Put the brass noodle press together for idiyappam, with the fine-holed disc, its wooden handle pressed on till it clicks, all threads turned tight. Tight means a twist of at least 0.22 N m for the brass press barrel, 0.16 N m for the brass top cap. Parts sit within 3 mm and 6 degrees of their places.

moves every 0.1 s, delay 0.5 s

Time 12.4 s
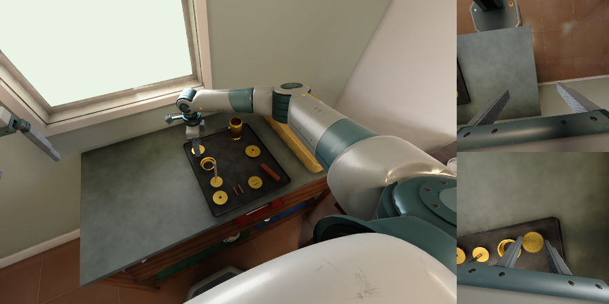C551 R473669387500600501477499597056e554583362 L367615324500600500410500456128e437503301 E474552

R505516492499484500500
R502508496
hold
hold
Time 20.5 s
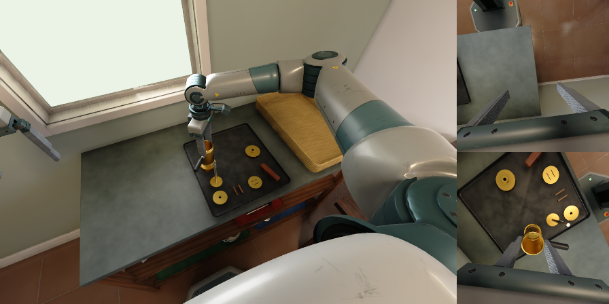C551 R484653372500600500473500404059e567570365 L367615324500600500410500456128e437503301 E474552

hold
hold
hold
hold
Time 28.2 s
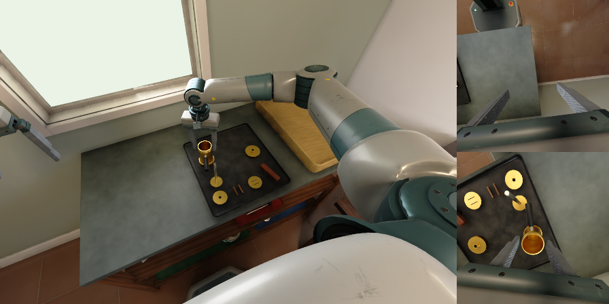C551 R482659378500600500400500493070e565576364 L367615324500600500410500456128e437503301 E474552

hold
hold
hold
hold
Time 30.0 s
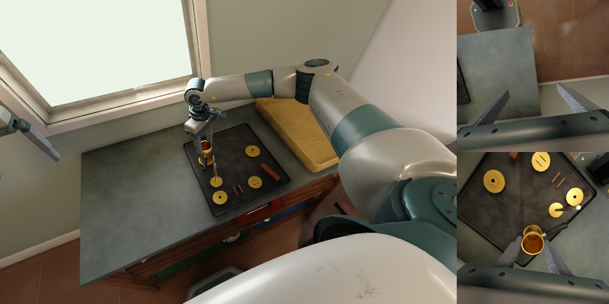C551 R482659379499600500439500421059e564574364 L367615325500600500410500456128e436503301 E474552

R500504499500572500500
R500504499500572500500
R500504499500572501500
R500504499500572501500
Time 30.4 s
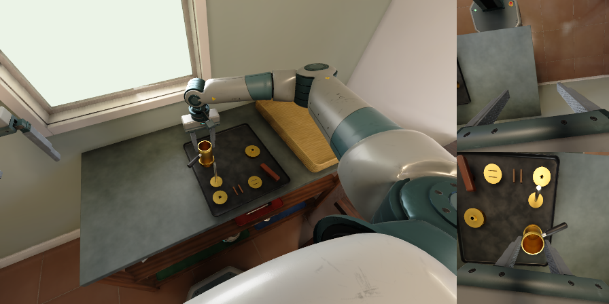C551 R481659379500600500401500485059e564577364 L367615325500600500410500456128e436503302 E474552

R500504499500572501500
R501504499500572501500
R501504499500572500500
R501504499500572500500
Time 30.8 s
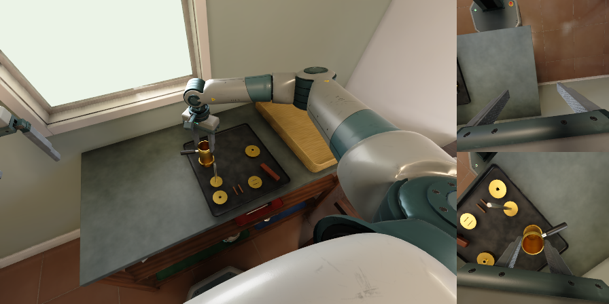C551 R481659379500600500420500561059e564579363 L367615325500600500410500456128e436503301 E474552

R501504498500572500500
R501504498500572500500
R501504498500572500500
R500504498499572500500
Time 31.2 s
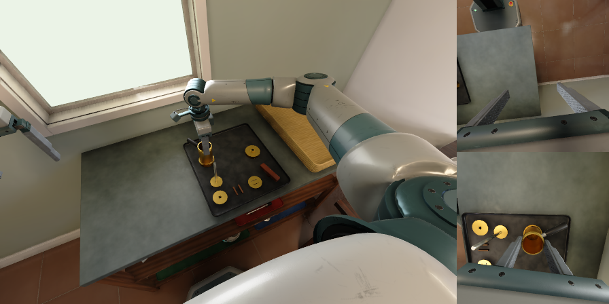C551 R481659379500600500488500599059e565583362 L367615325500600500410500456128e436503301 E474552

R500504498499572500500
R500504498499572501500
R500504498500572501500
R500504498500572501500
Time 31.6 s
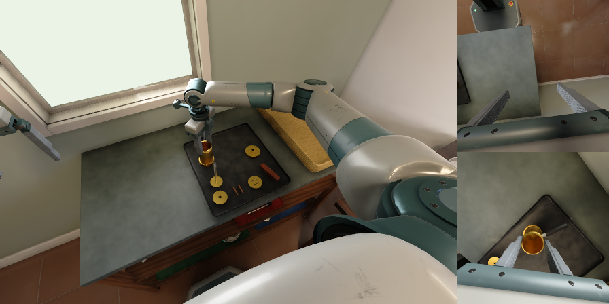C551 R481659379500600501563500578059e565587361 L367615325500600500410500456128e437503301 E474552

R500504498500572500500
R500504498499572500500
R500504498499572501500
R500504498500569501500
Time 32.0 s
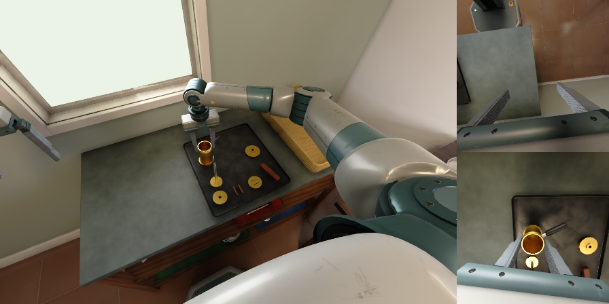C551 R481659379500600500600500509059e564591359 L367615324500600500410500456128e436503301 E474552

R500504498500564500500e496514493
R500504498500550500500
R500504498500531500500
hold
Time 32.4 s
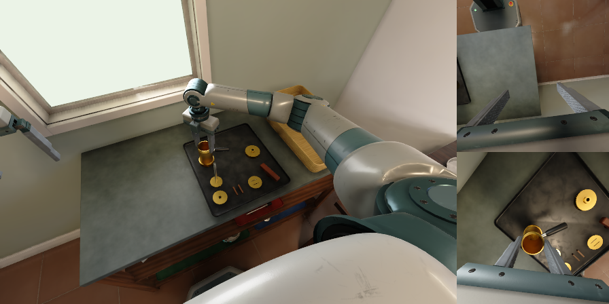C551 R481659379500600500576500435059e564597357 L367615325500600500410500456128e436503301 E474552

hold
hold
hold
R500501499500500500511
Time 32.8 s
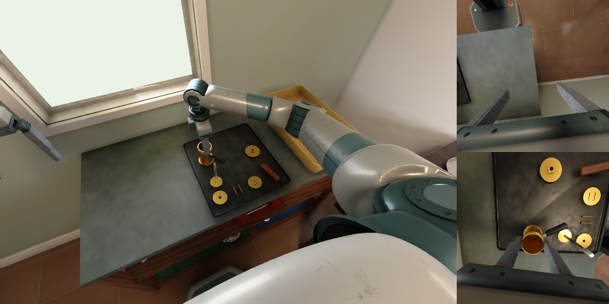C551 R481660379500600500525500403059e563600355 L367615325500600500410500456128e436503301 E474552

R500499499500497500500
R500498499500478500500
R500496499500456500500
R500497499500439500500
R500498499500431500500
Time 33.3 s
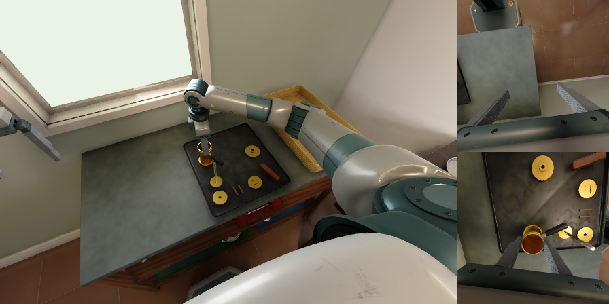C551 R481660379500600500521500402059e563600355 L367615325500600500410500456128e436503301 E474552

R500499499500429500500
R500499499500428500500
R500499499500428500500
R500499499500428500500
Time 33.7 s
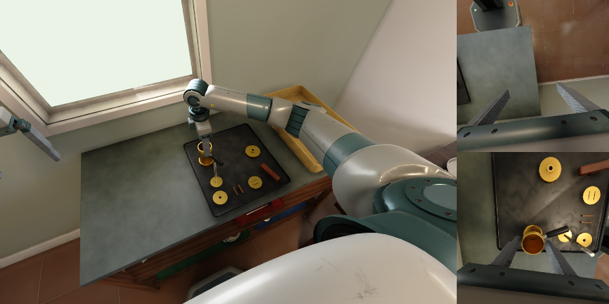C551 R482660378500600500547500412070e564598356 L367615324500600500410500456128e437503301 E474552

R500499499500428500500
R500498499500428500500
R500499499500428500500
R500498499500428500500
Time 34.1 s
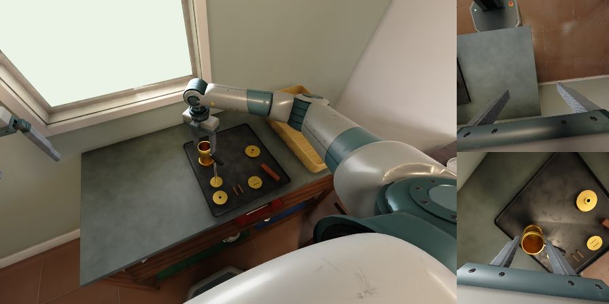C551 R482660378500600500596500471070e564593358 L367615324500600500410500456128e437503301 E474552

R500499498500428500500
R500499499500428500500
R500499499500428500500
R500499499500428500500
